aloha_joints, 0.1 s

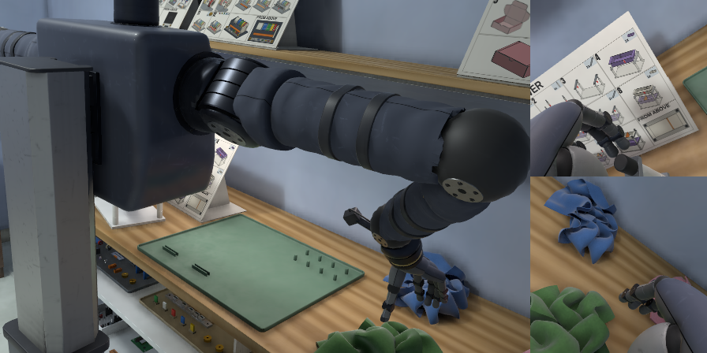R joints 51 95 -96 129 13 -42 88, 359 -403 152, 0 0 -100, 98 -19 0, 96, tips 15 -12 123, 21 106 124, 4 106 125, -13 107 122, -28 104 102. L joints 68 93 -87 110 66 -36 32, 469 466 238, 2 -2 -100, -100 -2 -2, 30, tips 15 -24 124, 23 -69 125, 6 -69 125, -10 -40 65, -22 -40 58. Torso joints 830. Base. Camera -450 -694 653, 74 60 -31, 65 -76 8
[1.188, 1.619, -1.520, 1.921, 1.146, -0.635, 0.550, 0.31, 0.015, -0.024, 0.124, 0.023, -0.069, 0.125, 0.006, -0.069, 0.125, -0.010, -0.040, 0.065, -0.022, -0.040, 0.058, 0.898, 1.656, -1.677, 2.254, 0.228, -0.731, 1.530, 1.00, 0.015, -0.012, 0.123, 0.021, 0.106, 0.124, 0.004, 0.106, 0.125, -0.013, 0.107, 0.122, -0.028, 0.104, 0.102, 0.830, 0.000, 0.000, 0.000]

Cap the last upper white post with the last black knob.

[1.223, 1.672, -1.458, 1.969, 1.229, -0.717, 0.491, 0.30, 0.015, -0.024, 0.124, 0.023, -0.069, 0.125, 0.006, -0.069, 0.125, -0.010, -0.040, 0.065, -0.022, -0.040, 0.058, 0.897, 1.658, -1.678, 2.255, 0.225, -0.730, 1.532, 1.00, 0.015, -0.012, 0.123, 0.021, 0.106, 0.124, 0.004, 0.106, 0.125, -0.013, 0.107, 0.122, -0.028, 0.104, 0.102, 0.830, 0.000, 0.000, 0.000]
